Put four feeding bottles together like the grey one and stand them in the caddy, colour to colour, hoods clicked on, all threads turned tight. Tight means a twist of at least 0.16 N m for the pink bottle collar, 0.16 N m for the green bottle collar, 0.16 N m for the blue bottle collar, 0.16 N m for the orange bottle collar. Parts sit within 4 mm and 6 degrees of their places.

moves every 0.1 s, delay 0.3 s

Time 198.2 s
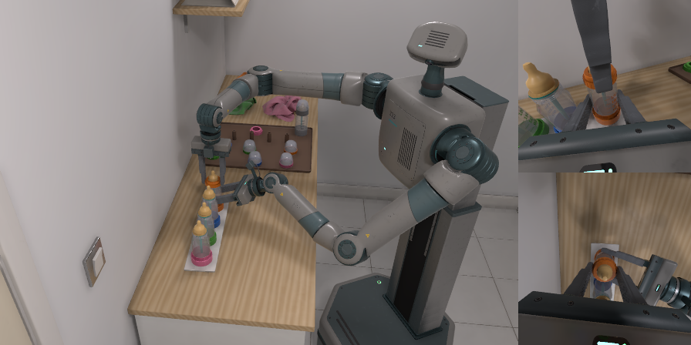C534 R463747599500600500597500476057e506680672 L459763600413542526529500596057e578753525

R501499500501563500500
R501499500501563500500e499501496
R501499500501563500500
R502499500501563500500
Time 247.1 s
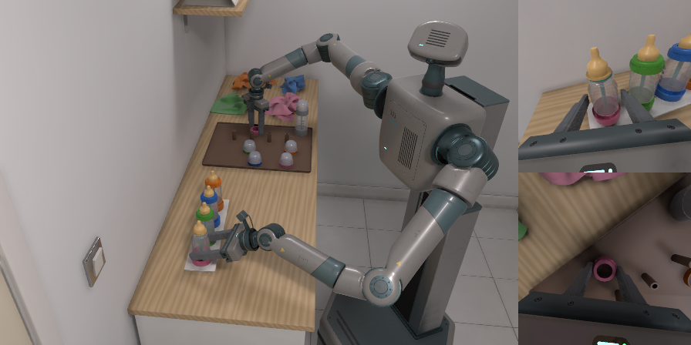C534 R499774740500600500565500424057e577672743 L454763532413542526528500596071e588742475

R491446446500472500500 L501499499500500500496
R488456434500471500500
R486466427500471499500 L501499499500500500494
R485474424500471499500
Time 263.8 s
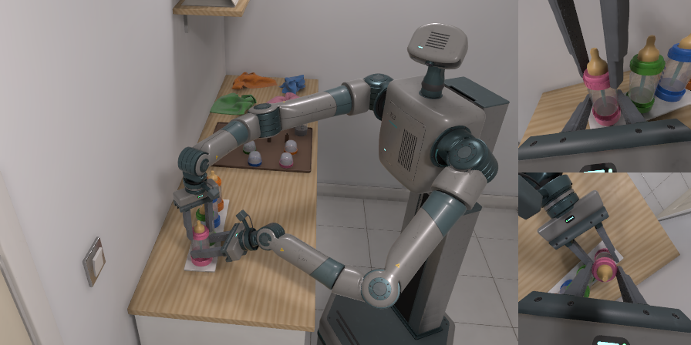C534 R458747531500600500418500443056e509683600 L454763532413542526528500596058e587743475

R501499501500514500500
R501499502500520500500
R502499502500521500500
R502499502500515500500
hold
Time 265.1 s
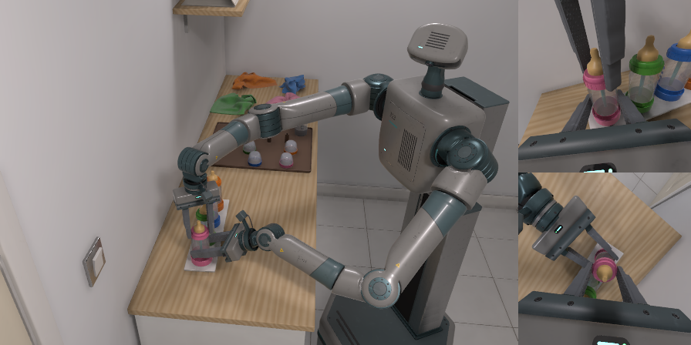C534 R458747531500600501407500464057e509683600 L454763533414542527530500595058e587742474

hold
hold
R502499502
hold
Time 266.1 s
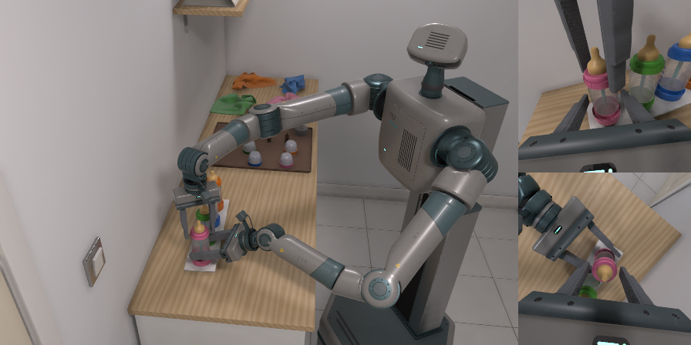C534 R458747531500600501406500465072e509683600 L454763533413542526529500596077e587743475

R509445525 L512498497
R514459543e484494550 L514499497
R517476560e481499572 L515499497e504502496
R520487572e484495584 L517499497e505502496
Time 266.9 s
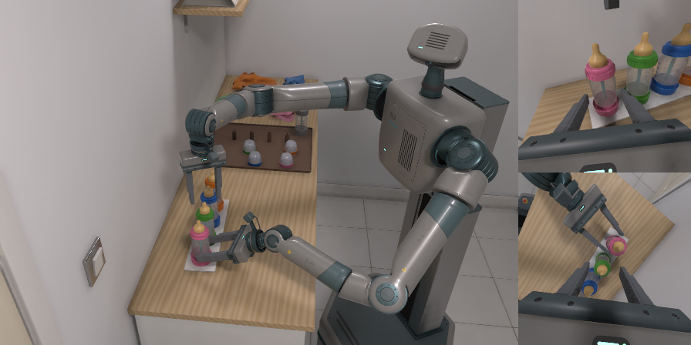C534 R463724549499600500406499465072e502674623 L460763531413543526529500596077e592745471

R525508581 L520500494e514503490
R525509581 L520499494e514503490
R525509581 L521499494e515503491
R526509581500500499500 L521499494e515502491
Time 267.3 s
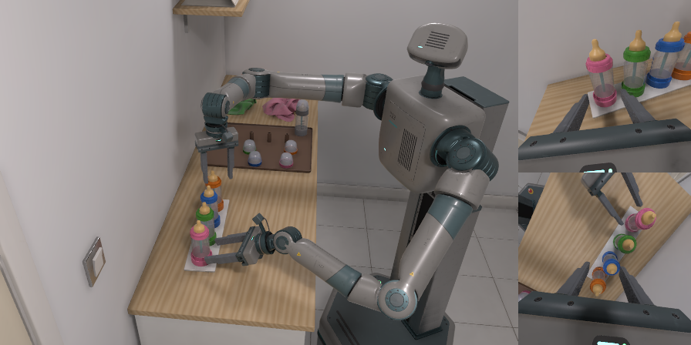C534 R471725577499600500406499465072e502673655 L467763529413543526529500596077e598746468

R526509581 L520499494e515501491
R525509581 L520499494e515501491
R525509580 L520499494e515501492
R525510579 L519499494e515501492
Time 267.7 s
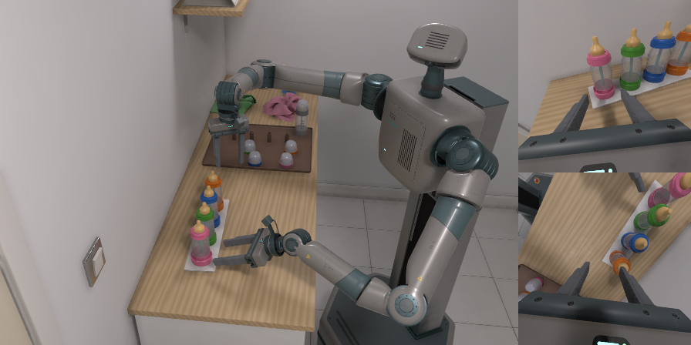C534 R479728604499600500406499465072e509676682 L474763527413543526529500596077e604748465

R525512578 L517499495e513501493
R524515578 L515500494e511500493
R524521576 L511499495e508500495
R523528573 L508499496e505499496
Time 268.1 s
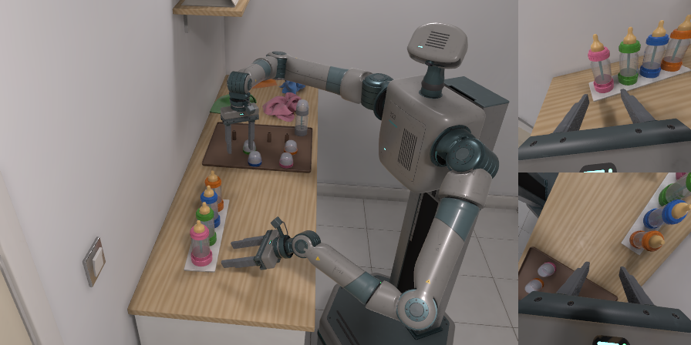C534 R486731632499600500406499465072e524677708 L481763525413542526529500596077e610748462

R521538566 Le502499498
R518548556
R514550540
R508543524
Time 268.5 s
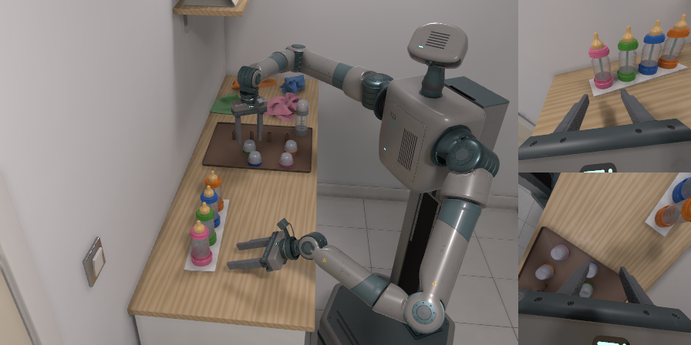C534 R494739659500600500406500465072e545678727 L485763524413542526529500596077e613748460

R504529510 L501499499
R502515503
hold
hold
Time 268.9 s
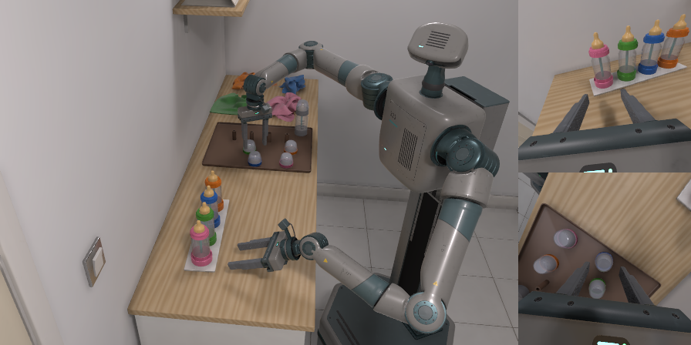C534 R499755675500600500406500465072e558678735 L485763523413543526529500596077e613748459

hold
hold
hold
R501499498
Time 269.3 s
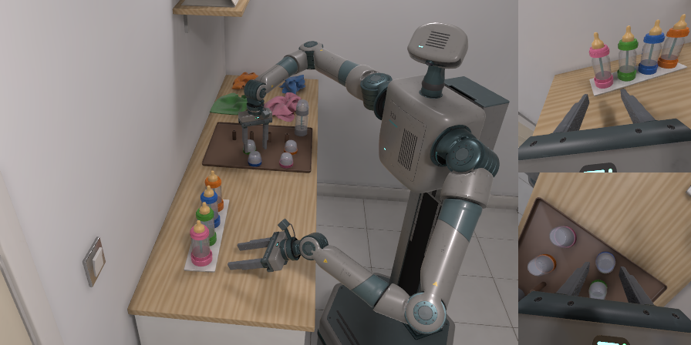C534 R499759676500600500406500465072e558678735 L485763523413542526529500596077e614748459

R501498497 L502499498
hold
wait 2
R500508500 L501499500
R500518500
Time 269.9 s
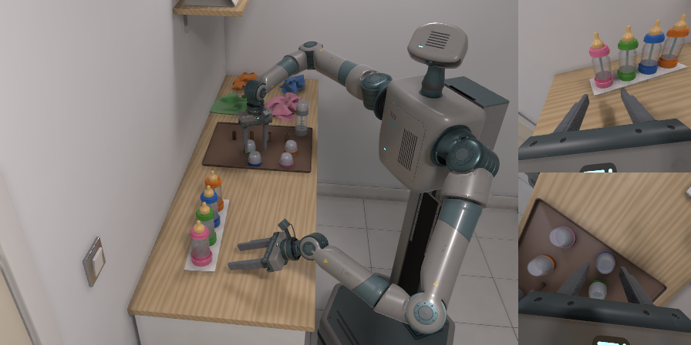C534 R499759675500600500406500465072e558678735 L485763523413543526529500596077e614748459

R500524500
R501523500
R501515499
hold
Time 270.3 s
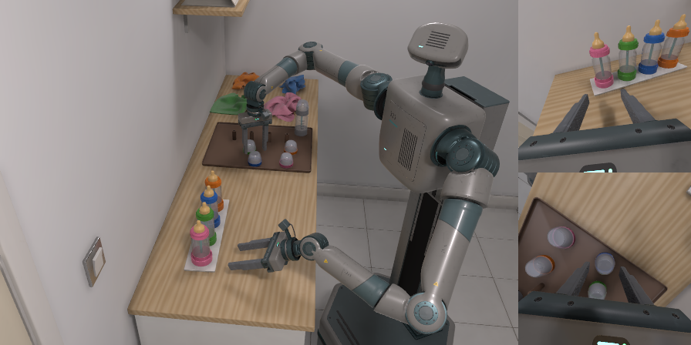C534 R499761675500600500406500465072e557679735 L485763523413542526529500596077e614748459

hold
R501499500500500500478
hold
hold
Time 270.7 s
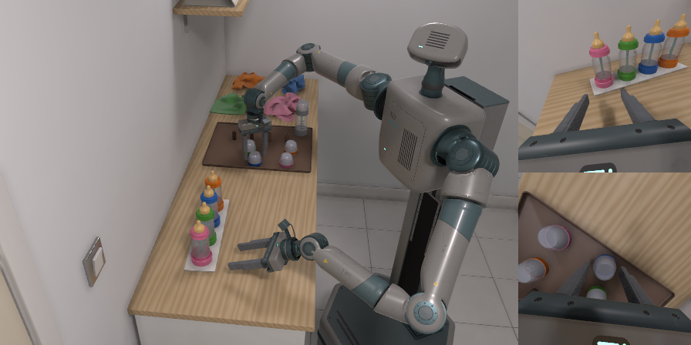C534 R499768675500600500406500465072e556680734 L485763523413543526529500596077e614748459

hold
hold
hold
R501490499
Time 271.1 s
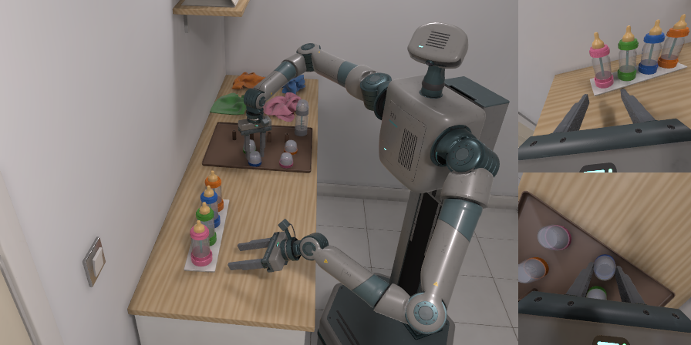C534 R499768675500600500406500465051e556680734 L485763523413542526529500596077e614748459

R501479498
R498461491
R495447483
R489442469
R485443457
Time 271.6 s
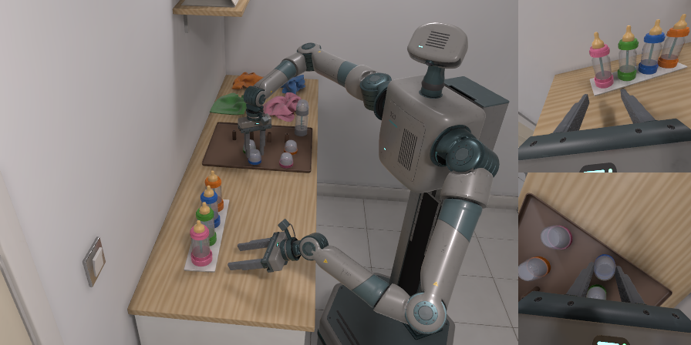C534 R498764675500600500406500465051e556680735 L485763523413543526529500596077e614748459

R481451446e450498467
R478457439e444497458
R476464435
R476469433
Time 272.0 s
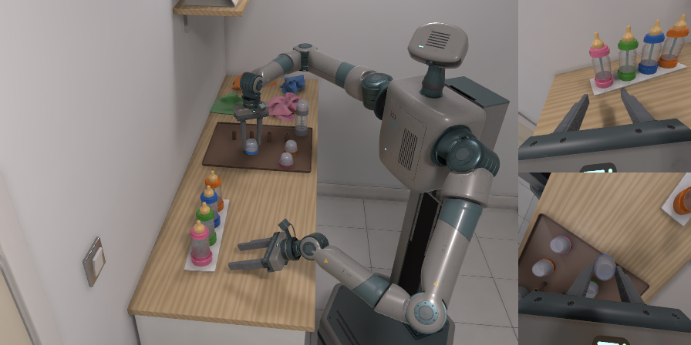C534 R494745664500600500406500465051e550679731 L485763523413542526529500596077e614748459

R475473431
R475476430
R475478429
R475479429
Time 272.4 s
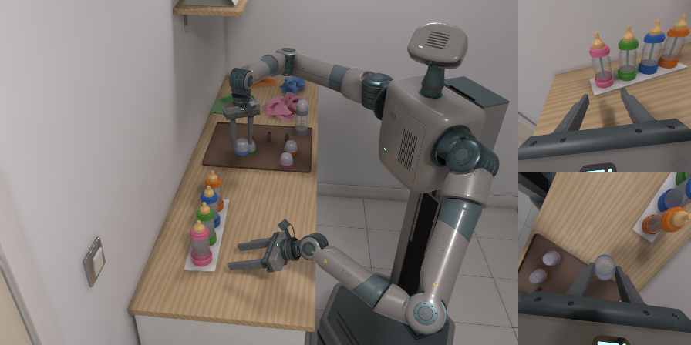C534 R486733642501600500406501465051e532678716 L485763523413543526529500596077e614748459

R474480429
R474481429e467488430 Le498499500
R474483429e472482430
R474486429e477476429
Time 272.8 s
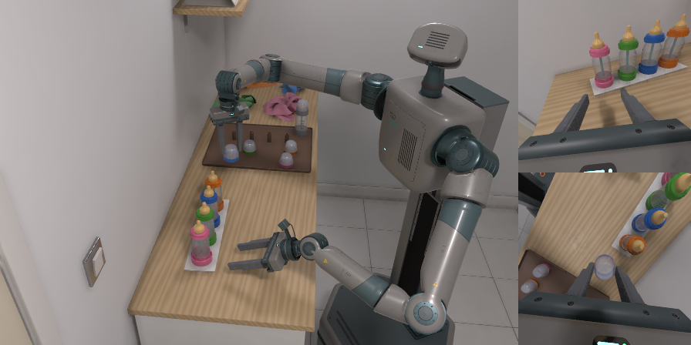C534 R477726618501600500406501465051e515676695 L485763523413542526529500596077e614748459

R475491430e482481430
R476497435
R482506451
R489512470
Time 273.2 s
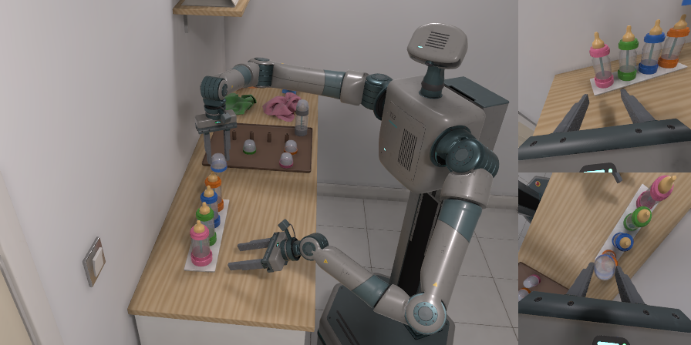C534 R467721593501600500406501465051e505671671 L485763523413543526529500596077e614748459

R495511487
hold
hold
hold
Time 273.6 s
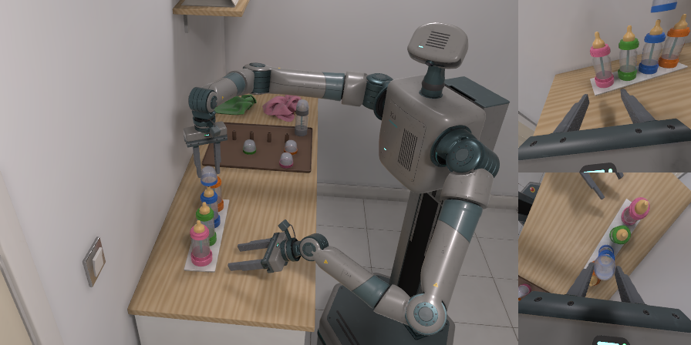C534 R461723577501600501406501465051e501668651 L485763523413542526529500596077e614748459

hold
hold
hold
R502499502
hold
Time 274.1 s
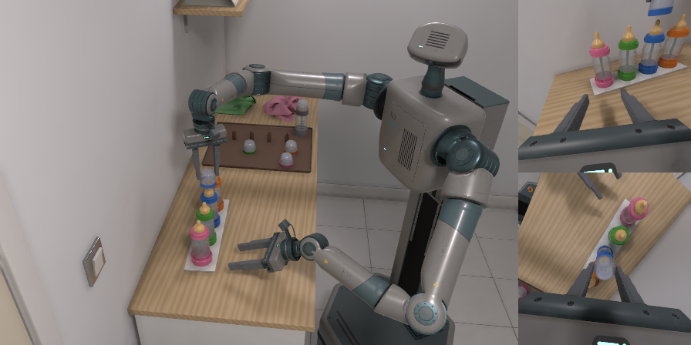C534 R461724576500600500406500465051e501669650 L485763523413542526529500596077e614748459

hold
R501499501
hold
hold
R501506500
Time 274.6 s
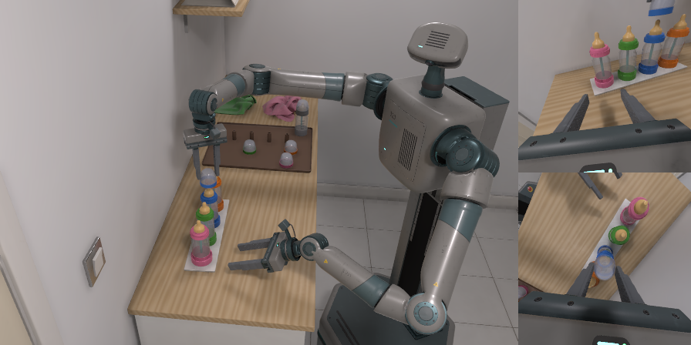C534 R461724577500600500406500465051e501669651 L485763523413542526529500596077e614748459

R501514500
R501526500
R500532501
R501530501
R501524501
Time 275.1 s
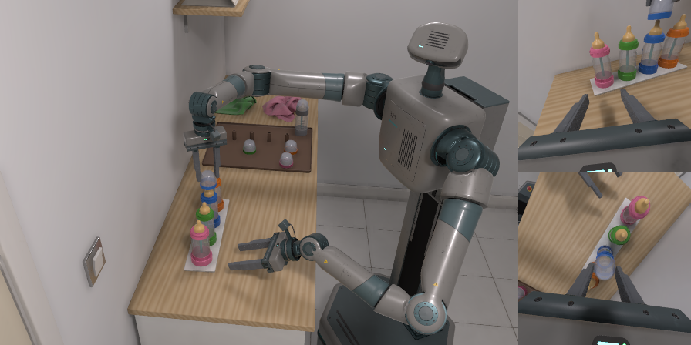C534 R461727577500600500406500465051e501670651 L485763523413542526529500596077e614748459

R502519500
R501516500
R501518501
R500521501
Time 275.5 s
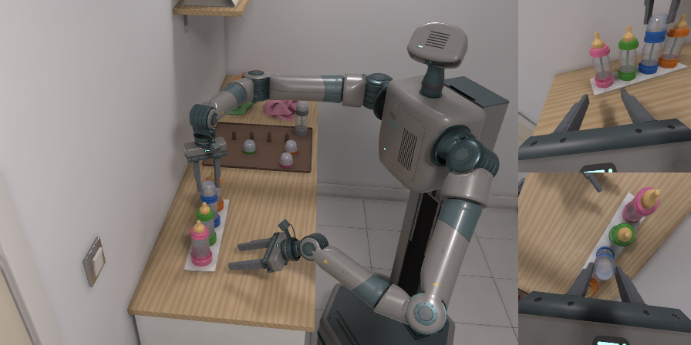C534 R461737577500600500406500465052e501676651 L485763523413542526529500596077e614748459

hold
R501519502
R501518502
R501518502501500500495
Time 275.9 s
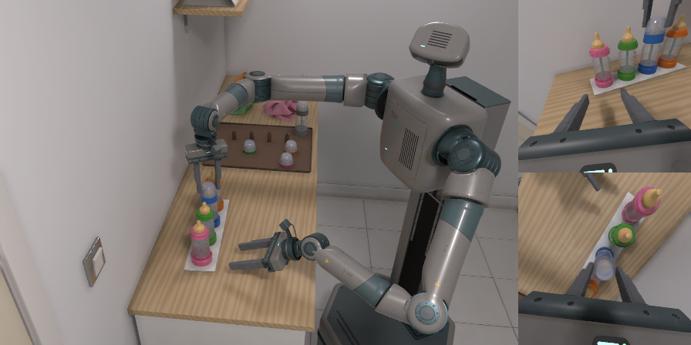C534 R461738576499600499406499465054e501677651 L486763523413542526529500596077e614748459

R501517502
hold
hold
hold
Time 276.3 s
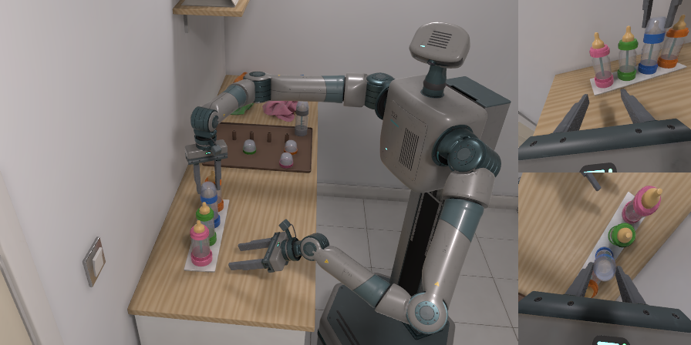C534 R461738576499600500406499465054e501677651 L486763523413542526529500596077e614748459

R501508502
R501501502500500499516
R501500502
R501497501
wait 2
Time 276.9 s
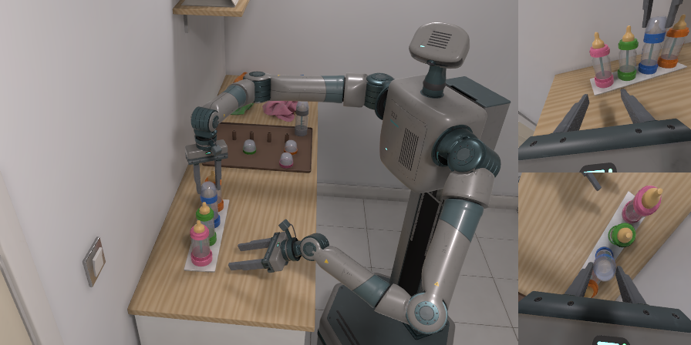C534 R461739577499600500406500465069e501677651 L485763523413542526529500596077e614748459

hold
hold
hold
hold
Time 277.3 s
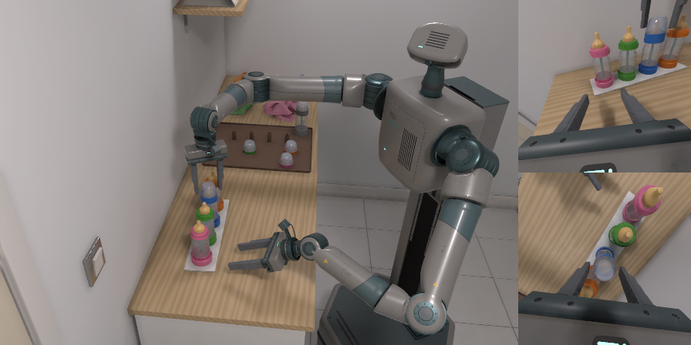C534 R461738577500600500406500465070e501677652 L485763523413542526529500596077e614748459

hold
R501489500
R502479502
R507462508
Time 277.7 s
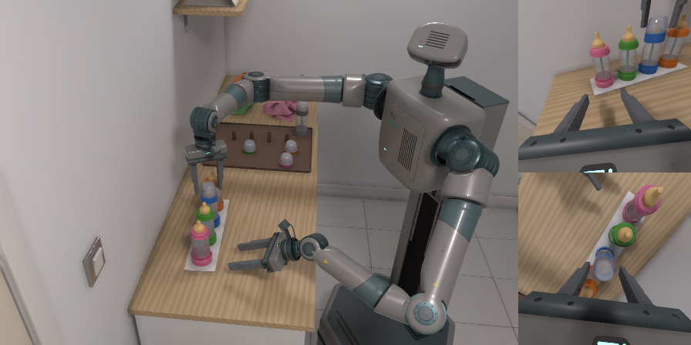C534 R461739577500600500406500465070e501677652 L485763523413542526529500596077e614748459

R514452517
R526461534
R537480549
R545500560
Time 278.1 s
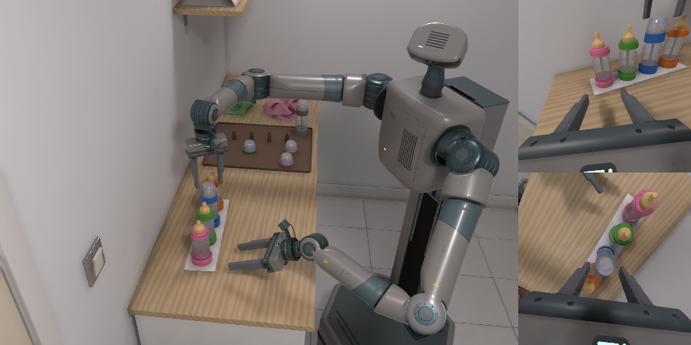C534 R462731578500600500406500465070e501674653 L485763523413542526529500596077e614748459

R547511563
R548516563
R549517562e530508566
R549517562
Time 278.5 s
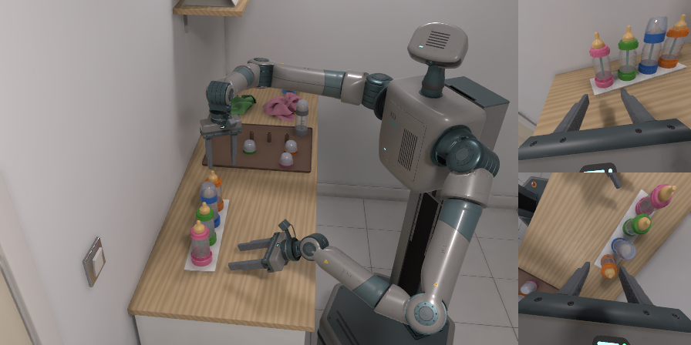C534 R473724594499600500406499465070e505671669 L485763523413542526529500596077e614748459

R550517563
R549517563
R549518563
R548518562
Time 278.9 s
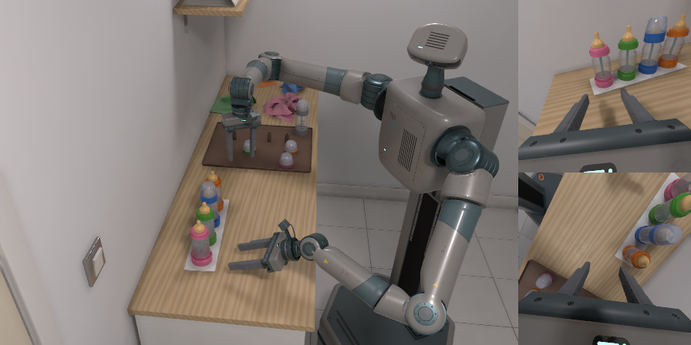C534 R489730616499600500406499465070e515674693 L485763523413542526529500596077e614748459

R548518562
R548517562
R549517562
R548518561
